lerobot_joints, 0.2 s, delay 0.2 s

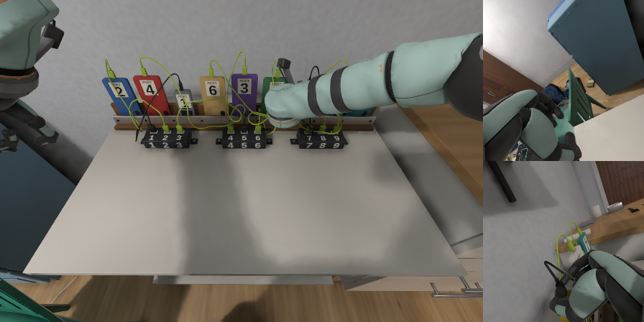R joints 126 35 -127 78 -161 95 -5, 763 -188 145, 95 -1 -32, 0 -100 3, 1, tips 15 29 90, 16 47 91, 5 38 53. L joints 154 78 -124 115 -128 146 -79, 444 323 213, -1 0 -100, 34 -94 0, 15, tips 14 -20 90, 14 -58 91, 6 -37 62. Torso joints 120. Base. Head 0 33. Camera 239 1 435, 64 0 -77, 0 -100 0
{"right_j1.pos": 125.7, "right_j2.pos": 34.8, "right_j3.pos": -127.0, "right_j4.pos": 78.3, "right_j5.pos": -161.0, "right_j6.pos": 94.6, "right_j7.pos": -5.4, "right_grip.pos": 1, "right_thumb_x.pos": 15.0, "right_thumb_y.pos": 29.2, "right_thumb_z.pos": 90.0, "right_index_x.pos": 15.6, "right_index_y.pos": 46.9, "right_index_z.pos": 91.4, "right_middle_x.pos": 5.4, "right_middle_y.pos": 38.4, "right_middle_z.pos": 52.8, "left_j1.pos": 153.9, "left_j2.pos": 78.5, "left_j3.pos": -124.1, "left_j4.pos": 114.7, "left_j5.pos": -127.8, "left_j6.pos": 145.8, "left_j7.pos": -78.9, "left_grip.pos": 18, "left_thumb_x.pos": 14.2, "left_thumb_y.pos": -20.1, "left_thumb_z.pos": 90.4, "left_index_x.pos": 14.5, "left_index_y.pos": -58.2, "left_index_z.pos": 91.2, "left_middle_x.pos": 5.6, "left_middle_y.pos": -36.9, "left_middle_z.pos": 61.9, "t1.pos": 120.0, "forward.pos": 0.0, "left.pos": 0.0, "turn_left.pos": 0.0, "pan.pos": 0.1, "tilt.pos": 33.0}

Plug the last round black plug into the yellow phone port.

{"right_j1.pos": 124.7, "right_j2.pos": 34.4, "right_j3.pos": -126.8, "right_j4.pos": 77.8, "right_j5.pos": -161.2, "right_j6.pos": 94.3, "right_j7.pos": -4.6, "right_grip.pos": 0, "right_thumb_x.pos": 16.6, "right_thumb_y.pos": 41.3, "right_thumb_z.pos": 84.2, "right_index_x.pos": 18.2, "right_index_y.pos": 34.7, "right_index_z.pos": 84.5, "right_middle_x.pos": 5.4, "right_middle_y.pos": 38.1, "right_middle_z.pos": 52.1, "left_j1.pos": 153.9, "left_j2.pos": 78.3, "left_j3.pos": -124.0, "left_j4.pos": 114.5, "left_j5.pos": -127.8, "left_j6.pos": 145.8, "left_j7.pos": -79.0, "left_grip.pos": 18, "left_thumb_x.pos": 14.5, "left_thumb_y.pos": -20.1, "left_thumb_z.pos": 90.4, "left_index_x.pos": 14.8, "left_index_y.pos": -58.2, "left_index_z.pos": 91.2, "left_middle_x.pos": 5.6, "left_middle_y.pos": -36.9, "left_middle_z.pos": 62.0, "t1.pos": 119.8, "forward.pos": 0.0, "left.pos": 0.0, "turn_left.pos": 0.0, "pan.pos": 0.1, "tilt.pos": 33.0}
